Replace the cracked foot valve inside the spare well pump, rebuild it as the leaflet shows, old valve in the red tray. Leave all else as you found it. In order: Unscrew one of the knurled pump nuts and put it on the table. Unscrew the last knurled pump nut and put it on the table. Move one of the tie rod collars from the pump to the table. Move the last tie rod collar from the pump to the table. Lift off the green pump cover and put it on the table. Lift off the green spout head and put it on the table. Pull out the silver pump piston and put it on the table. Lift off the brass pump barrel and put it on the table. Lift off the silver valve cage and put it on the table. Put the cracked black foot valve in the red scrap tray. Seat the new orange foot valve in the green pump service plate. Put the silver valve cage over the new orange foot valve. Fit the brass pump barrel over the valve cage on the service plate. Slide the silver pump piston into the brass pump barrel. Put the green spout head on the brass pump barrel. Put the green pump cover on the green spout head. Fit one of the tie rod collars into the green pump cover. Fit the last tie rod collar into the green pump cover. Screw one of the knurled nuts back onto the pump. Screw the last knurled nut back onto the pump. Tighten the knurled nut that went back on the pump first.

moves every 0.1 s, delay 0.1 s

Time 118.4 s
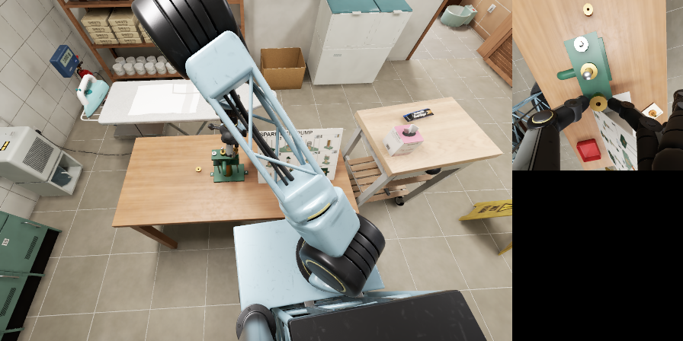C561 R474713396500600500509500600028t500474675i530624657m500525677r470624658e479544337

R500500500500444500500i500490508r500492506
R500500500500445500500i500497502m500489497
R500499500500446500500t500502499i500504497m500496499r500501499e522496512
R500499499500453500500t500499500i500508494m500501500r500505496
R500500499500489500500t500498500r500505496
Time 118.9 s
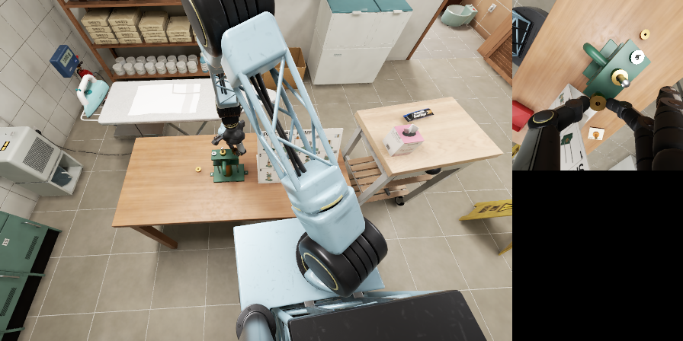C561 R473713396500600500422500562026t500475675i530612667m500524677r470616664e490541343

R500500500500529500500m500501500
R500500500500551500500t500498500m500501500
R500500500500555500500t500498500m500501500
R501500500500556500500t500498500
R500500500500555500500t500501500i500506494m500501500r500505496
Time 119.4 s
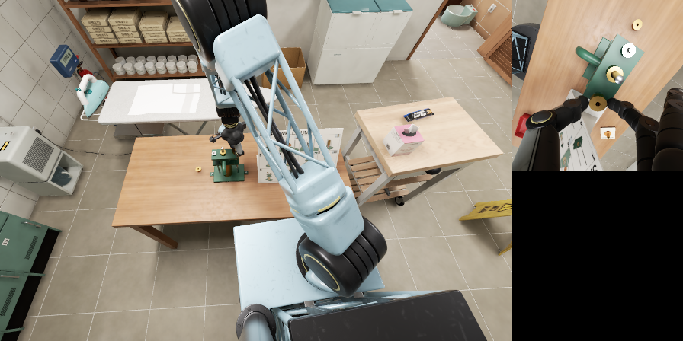C561 R474713396500600500469500595031t500472675i530619662m500526678r470620661e481543338

R499500499500554500500t500504500e472509483
R499499500500551500500
R500499500500533500500t500499500
Rt500503499i500504497m500493498r500497502
Rt500508497i500499500m500485496r500493506
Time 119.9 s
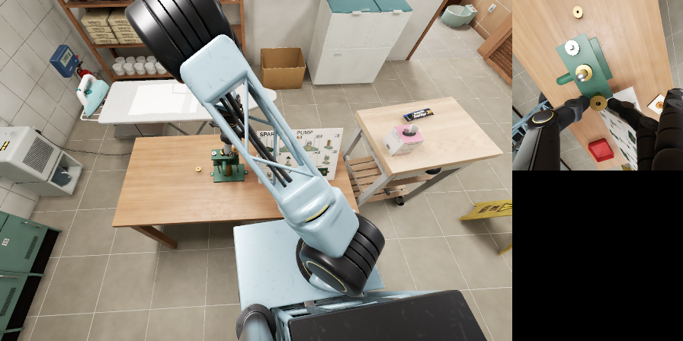C561 R474712396500600500546500589030t500474675i530620662m500527678r470625657e472546333

Rt500511497i500495504m500483495r500493506
R500500500500496500500i500492506r500492506
R500500500500478500500t500510497i500492506m500485496r500492506
R500500500500458500500i500492506m500485495r500492506
R501500500500447500500i500492505r500492505e523491514
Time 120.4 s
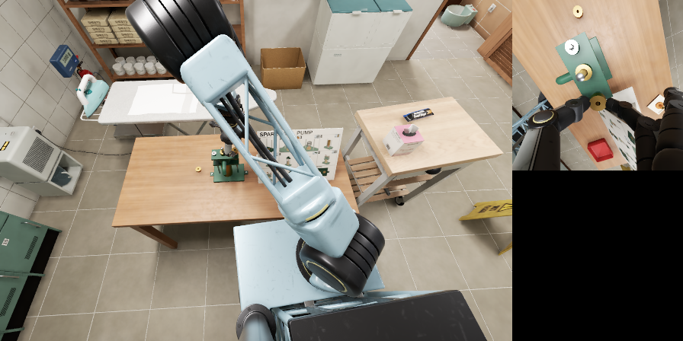C561 R474713396500600500527500596025t500475675i530612667m500523677r470614666e476545335

R500500500500445500500i500492505r500492505
R500500500500445500500i500495503r500492505
R500500500499446500500t500507498i500497502m500488497r500495503
R500500500499446500500t500503499i500501499m500496499r500501499
R500500500500453500500t500499500i500503498m500501500r500505497
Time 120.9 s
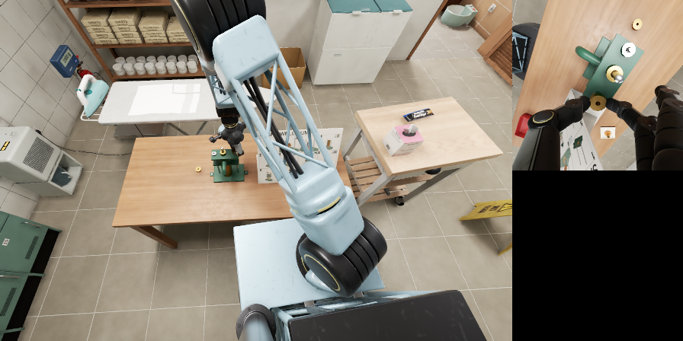C561 R473713396500600500435500576025t500475675i530604672m500523677r470603673e488542342

R500500499500489500500r500505497e504500502
R500501499500529500500t500499500i500502499m500501500
R499501499500551500500t500499500
R500500500500555501500t500498500m500501500e475505485
R502499501500555501500t500498500
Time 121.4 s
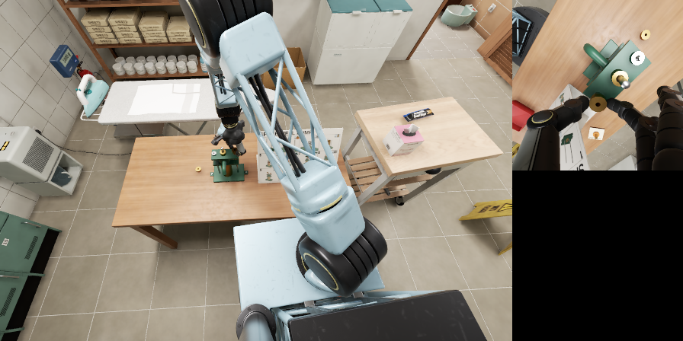C561 R474713396500600500451500587030t500473675i530607670m500526677r470608669e484542340

R501500500500555500500t500501500i500517487m500499500r500516488
R499500500500555500500t500506499i500513490m500492498r500513491
R499500500500547500500t500510498i500503498m500485496r500502499
R501500500500511500500t500499500i500507494m500500501r500505495
R501500500500471499500t500503499i500503497m500495499r500503497
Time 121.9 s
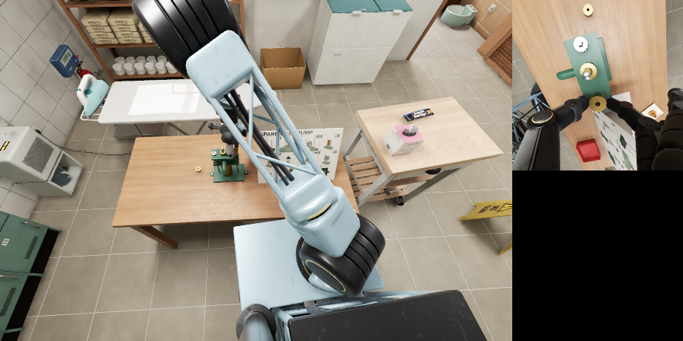C561 R474713396500600500537500593026t500474675i530617663m500524677r470618663e474545334

R501500500500449500500t500507498i500497502m500488496r500498501
R500500500500444500500t500510497i500492506m500484494r500492506e524492514
R500499500500445500500i500492506
R500499499500445500500t500508498i500496503m500488496r500496503
R500499499500445500500t500502499i500502499m500496499r500502498
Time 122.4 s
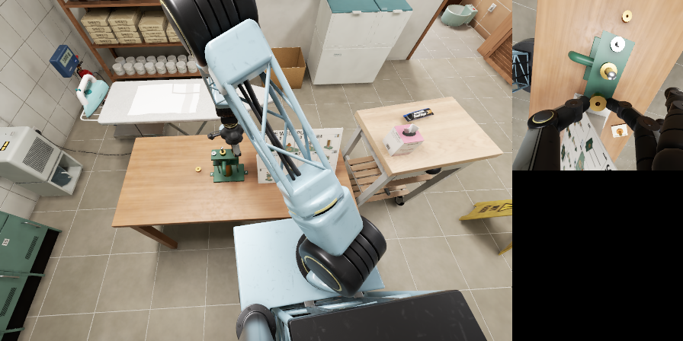C561 R474713396500600500451500587025t500475675i530614666m500523677r470614665e486542341

R500499500500453500500t500499500i500505496m500501500r500505496
R500499500500490500500
R500500500500529500500t500499500m500501500e486502492
R500500499500551500500t500498500i500501499
R500500499500555500500t500497500m500502500
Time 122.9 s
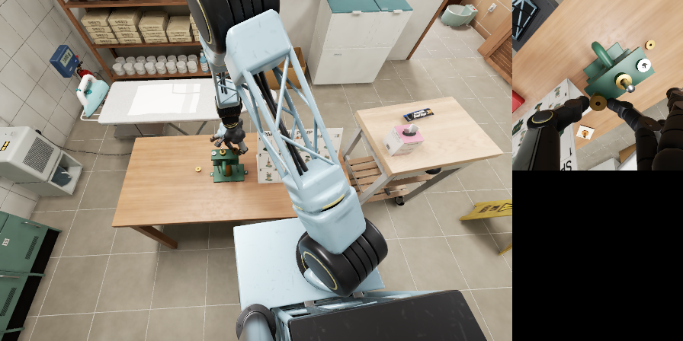C561 R474713396500600500435500576029t500474675i530618662m500526678r470618662e486542341

R501500500500555501500e474506485
R501500500500555501500t500500501i500507495m500501500r500506495
R499500500500555500500t500504501
R499500500500551500500r500505496
R500500500500532500500t500502500m500497500
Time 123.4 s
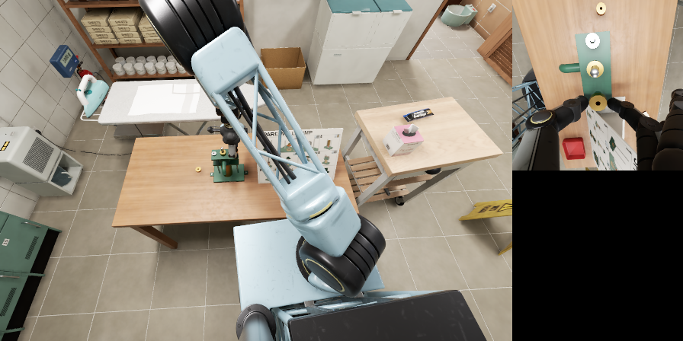C561 R474713396500600500528500596031t500473676i530625657m500527678r470623658e473546333

R501500500500512500500t500505498i500498502m500490498r500497503
Rt500509496i500494505m500484495r500493506
Rt500510496i500490508m500484495r500493506
R500499500500496500500t500512496m500484495r500492506
R500499500500478500500i500492506r500492506
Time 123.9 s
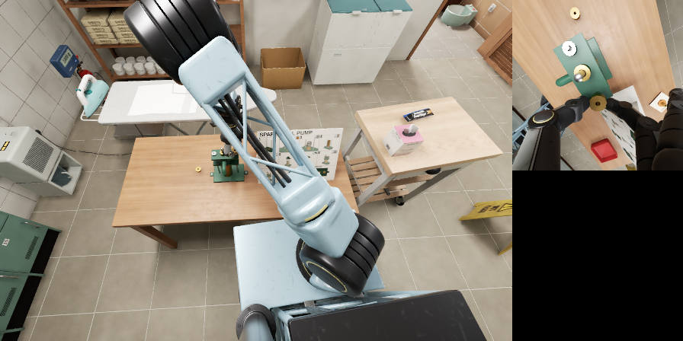C561 R474713396500600500545500589025t500475675i530617664m500523677r470618662e472546333

R500499500500458500500i500492505r500492506
R500499500500447500500i500492505r500492505
R500499500500445500500i500492505r500492505
R500499500500445500500i500492505r500492505e523494513
R500499500500446500500t500508497i500495503m500488496r500495503
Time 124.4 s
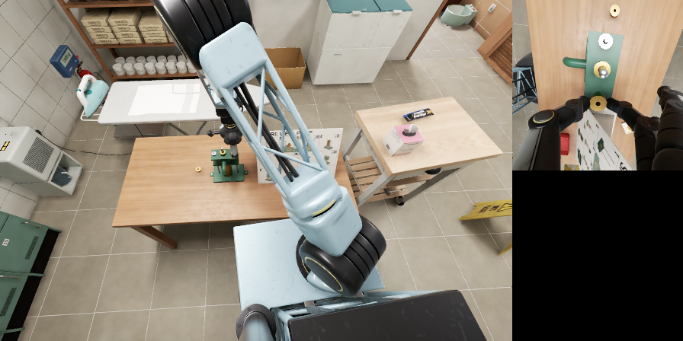C561 R474713396500600500469500595025t500475675i530605671m500524677r470606671e483543339

R500499500500446500500t500503499i500501499m500496499r500501499
R500499500499453500500t500499500i500505497m500501500r500505497
R500499499499489500500
R500499499500529500500t500499500m500501500
R499500499500551500500
